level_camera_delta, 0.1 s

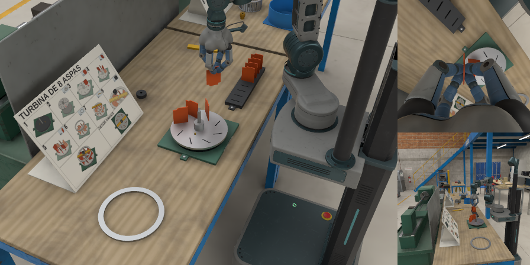R 51 860 1250, 0 100 1, -45 1 -89, 3, tips 0 -10 157, 13 0 156, 0 12 157, -11 0 157. Base. Camera 1070, 0 68 73, 100 1 0

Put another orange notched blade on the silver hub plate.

R457500450499468500497t500514492i481500488m500479487r521500487 B500500500
